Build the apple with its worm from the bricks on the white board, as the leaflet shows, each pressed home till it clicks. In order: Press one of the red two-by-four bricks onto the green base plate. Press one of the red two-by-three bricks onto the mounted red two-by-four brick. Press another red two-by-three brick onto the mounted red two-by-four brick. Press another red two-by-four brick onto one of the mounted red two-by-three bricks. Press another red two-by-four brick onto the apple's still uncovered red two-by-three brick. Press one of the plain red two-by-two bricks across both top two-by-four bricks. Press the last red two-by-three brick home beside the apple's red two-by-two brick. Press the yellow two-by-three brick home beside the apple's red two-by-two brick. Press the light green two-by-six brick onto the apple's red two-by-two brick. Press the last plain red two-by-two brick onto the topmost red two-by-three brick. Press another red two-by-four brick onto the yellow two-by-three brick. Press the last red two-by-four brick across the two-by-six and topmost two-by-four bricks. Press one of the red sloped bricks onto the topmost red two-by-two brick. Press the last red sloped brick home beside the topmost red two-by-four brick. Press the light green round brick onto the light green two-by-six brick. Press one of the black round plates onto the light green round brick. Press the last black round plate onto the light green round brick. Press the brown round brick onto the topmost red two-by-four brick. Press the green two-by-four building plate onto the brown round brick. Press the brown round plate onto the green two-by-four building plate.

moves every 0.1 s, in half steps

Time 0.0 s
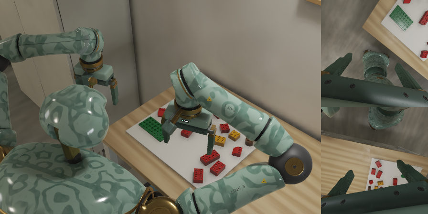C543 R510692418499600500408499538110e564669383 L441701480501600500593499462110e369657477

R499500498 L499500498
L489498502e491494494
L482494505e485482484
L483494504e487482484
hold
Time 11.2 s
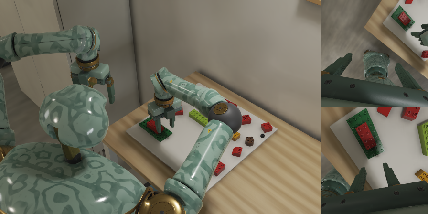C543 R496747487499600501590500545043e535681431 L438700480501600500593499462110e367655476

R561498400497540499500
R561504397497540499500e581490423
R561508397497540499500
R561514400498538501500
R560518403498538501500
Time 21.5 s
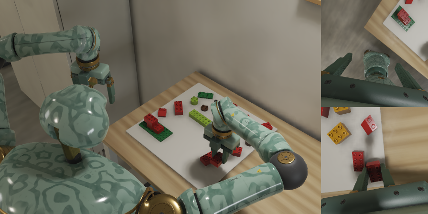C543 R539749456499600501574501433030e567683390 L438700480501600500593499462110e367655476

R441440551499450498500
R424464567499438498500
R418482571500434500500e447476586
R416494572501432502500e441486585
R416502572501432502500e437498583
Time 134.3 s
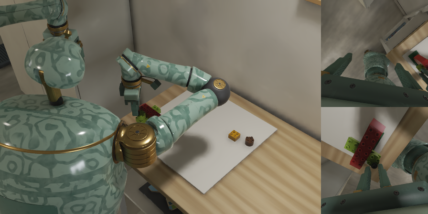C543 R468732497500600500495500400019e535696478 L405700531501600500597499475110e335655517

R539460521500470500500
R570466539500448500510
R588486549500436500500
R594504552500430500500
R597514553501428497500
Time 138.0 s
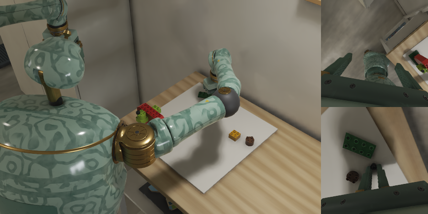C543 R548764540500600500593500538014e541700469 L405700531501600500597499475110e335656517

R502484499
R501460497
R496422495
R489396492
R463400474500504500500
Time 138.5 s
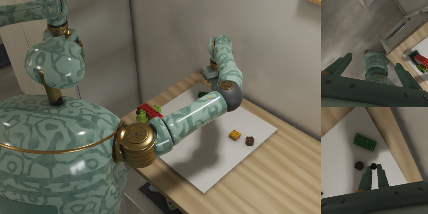C543 R547749539500600500593500538014e542692467 L405700531501600500597499475110e335655517

R434420454500508500500
R416438441498510501500
R407450436498512501500
R404462435498512501500
R402468434498510501500
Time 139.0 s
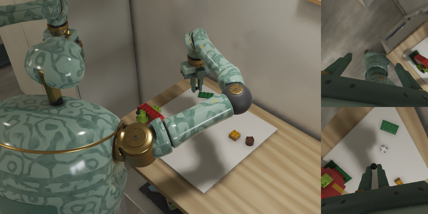C543 R522732523501600501596499528014e547686457 L405700531501600500597499475110e335655517

R398472432498510501500
R398476432499512503500
R398480432499512503500
R398486432499512503500
R395490431498512501500
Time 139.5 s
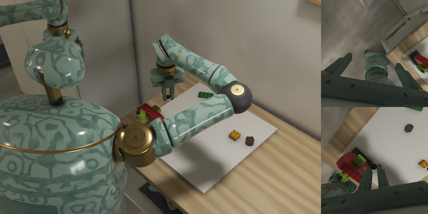C543 R498727507501600501598499519014e547684456 L406700531501600500597499475110e335655517

R397496430498512501500
R404504435497510504500e476494543
R417512443497510504500e475500545
R441518462
R467522478499504503500
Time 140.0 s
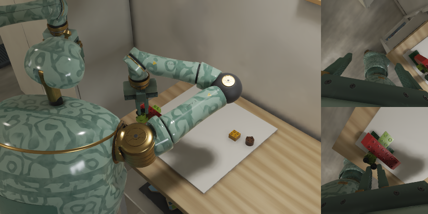C543 R474730492501600500600499510014e541684467 L405700531501600500597499475110e335655517

R486516489
R496508495
hold
hold
hold
R498500501
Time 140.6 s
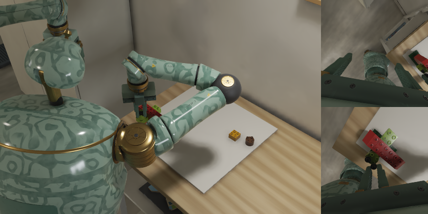C543 R473731491500600500600500509014e541685468 L405700531501600500597499475110e335655517

R499502503
R499504503
R498506501
R498504501
R498502501
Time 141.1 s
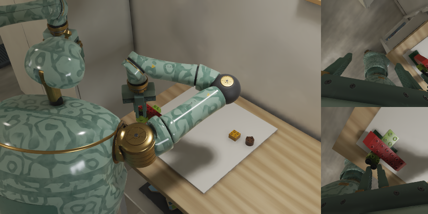C543 R473733492500600500600500509014e540686469 L405700531501600500597499475110e335655517

R498502501
R499504498
R499504498
R500504500
hold
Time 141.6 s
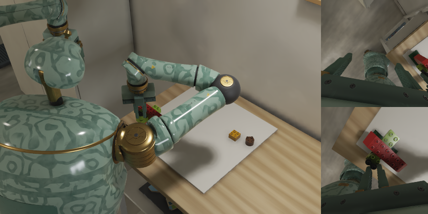C543 R473733492500600500600500509014e540686469 L405700531501600500597499475110e335655517

hold
hold
R500506500
R499510498
hold
R500506500
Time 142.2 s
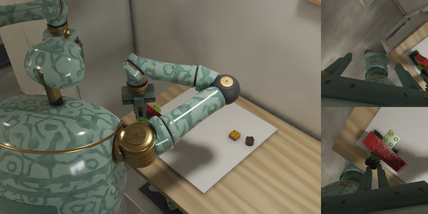C543 R473734492500600500600500509014e540687469 L405700531501600500597499475110e335655517

hold
hold
R500502500
R500500500500500500510
R500500500500500500505
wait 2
R502496499
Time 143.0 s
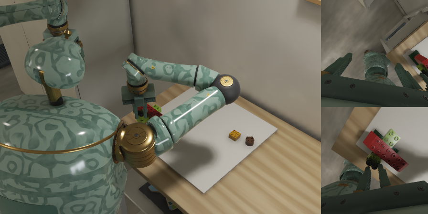C543 R473734492500600500600500509019e540687469 L405700531501600500597499475110e335655517

R504480498
R513464498
R548462494
R589468490500502500523
R612486488500504500500
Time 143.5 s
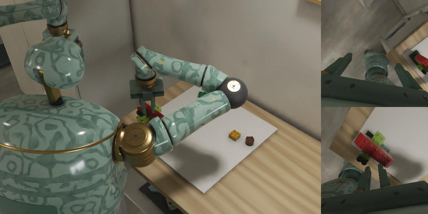C543 R483727491500600500600500508028e546684458 L405700531501600500597499475110e335655517

R619504489499506498500
R619516489
R619522489499504498500
R617526490501504497500
R617528490501504497500
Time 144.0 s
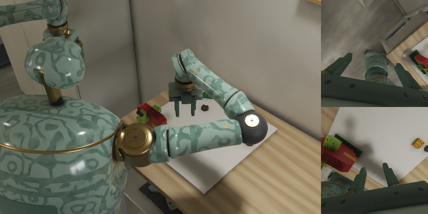C543 R515731488499600500600501504042e554691429 L405700531501600500597499475110e335656517

R616532488499504498500
R615536489499504498500
R616540491501504497500
R613542490
R611544491501504497500
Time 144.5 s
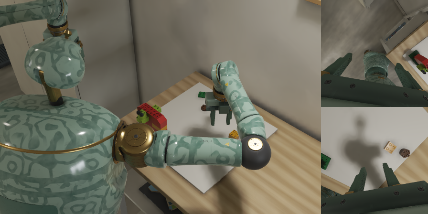C543 R545741485499600500600501501042e553698415 L405700531501600500597499475110e335655517

R611548491499504498500
R600552492
R585552492501502497500
R557544495
R531534496501502497500
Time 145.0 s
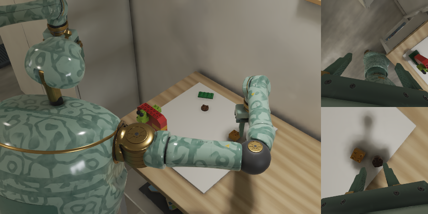C543 R569754483499600500600501499042e553699413 L406700531501600500597499475110e335655517

R513518498
R502504499499500498500
hold
hold
R500500500
hold
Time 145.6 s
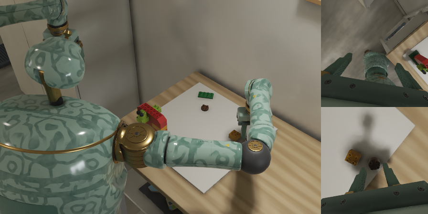C543 R571756483500600500600500498042e553700413 L405700531501600500597499475110e335655517

R500508500
R500522500
R500528500
R498526501
R500520500
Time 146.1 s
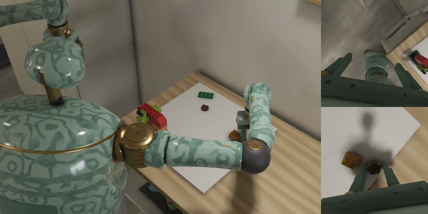C543 R571761483500600500600500498042e553700414 L406700531501600500597499475110e335655517

R500512500
R499504498500502500460
R499500498500502500460
R499498498500500500469
hold
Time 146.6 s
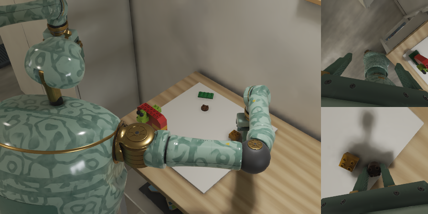C543 R571763483500600500600500498030e553700414 L405700531501600500597499475110e335655517

R500488500
R500468500
R497438499
R493406499500502500500
R469398504500508500500
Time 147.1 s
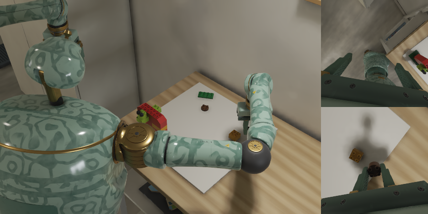C543 R570747483500600501600500496030e553699413 L406700531501600500597499475110e335655517

R432412511500518500500
R405432515500526500500
R391446517498528501500
R384458518498530501500e504482536
R383466519500532500500e502476541 Le499496498
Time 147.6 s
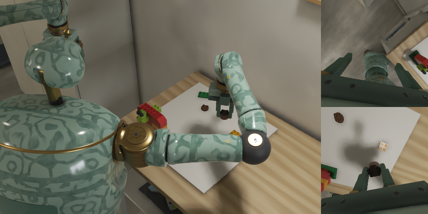C543 R543732488501600500596499472030e553696418 L406700531501600500597499475110e335655517

R380470518501532502500e503476552
R378474519501532502500e499476563
R376480520499532503500e495474573
R376482520499532503500e493476581
R377488517501532502500e483478593
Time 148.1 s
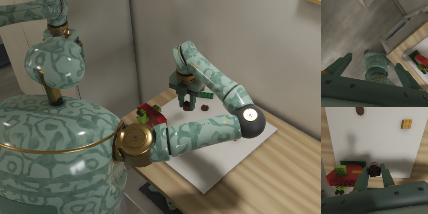C543 R510725494501600500583499445030e553689436 L405700531501600500597499475110e335655517

R376494520501532502500e475482601
R381500520500530504500
R388508516500528504500
R412516511501522502500
R445520506501514502500
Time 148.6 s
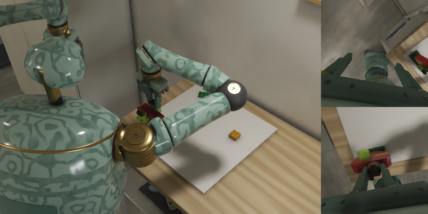C543 R483727498501600500568499426030e544687462 L405700531501600500597499475110e335655517

R472518502501508502500
R489512501
hold
hold
hold
R502504499500498500500
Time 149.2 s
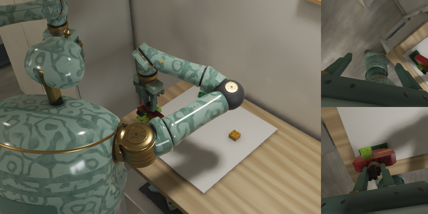C543 R481729499500600500566500425030e543689465 L405700531501600500597499475110e335655517

R503508501500496500500
R502508499
R500504500
R500502500
R499502498
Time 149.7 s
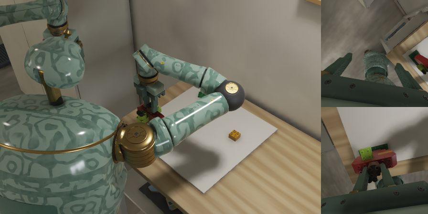C543 R482731499500600500567500426030e543690465 L405700531501600500597499475110e335655517

R499504498
R497506499
R499510498
R499516498
R499522498498500501500
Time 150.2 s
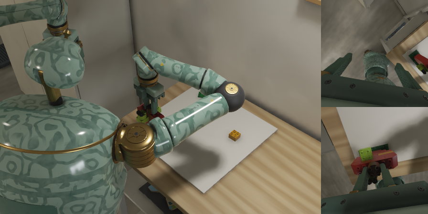C543 R482733499501600501567500426030e543690465 L405700531501600500597499475110e335655517

R499524498
R499526498
hold
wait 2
R499514498
R499502498498500501510
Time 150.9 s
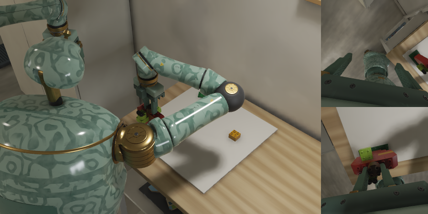C543 R482733499501600500567500426030e543690465 L405700531501600500597499475110e335655517

R499500498
hold
hold
R499496498
R502478499
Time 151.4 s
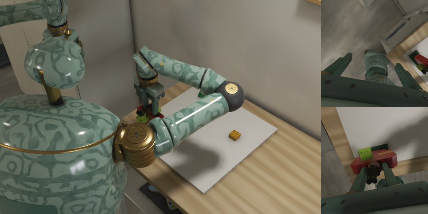C543 R481732499500600500567499426040e543690465 L405700531501600500597499475110e335655517

R506460504500494500500
R528452526500468500500
R554458552500438500503
R572478572500420500500
R581502576500410500500
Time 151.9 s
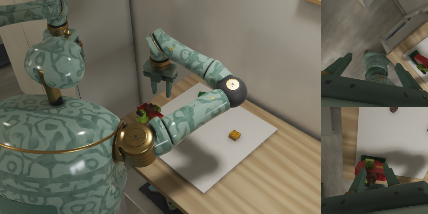C543 R494723511499600499594500466043e544683462 L405700531501600500597499475110e335655517

R582518578502408499500
R583528580502408499500
R582536578502408499500
R579540575502412499500
R577546576502414499500
